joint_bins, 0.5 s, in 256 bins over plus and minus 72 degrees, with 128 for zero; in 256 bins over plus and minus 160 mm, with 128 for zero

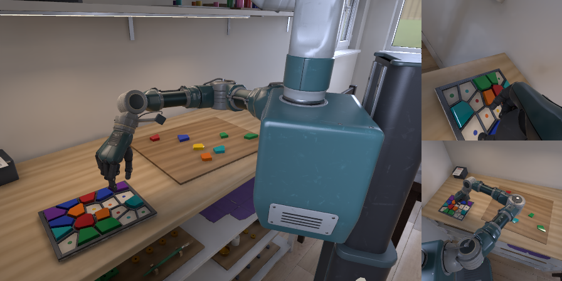R joints 76 51 -77 104 103 -63 -38, 493 -76 71, 1 0 -100, 8 100 0, 28, tips 15 16 125, 15 76 125, 6 44 74, -10 40 66, -22 39 60. Torso joints 601. Base. Camera 87 480 503, 23 -88 -42, -96 -27 2

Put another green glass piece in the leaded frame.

123 163 131 142 135 133 125 67 128 128 128 128 130 128 128 128 128 128 128 127 128 128 128 127 128 128 128
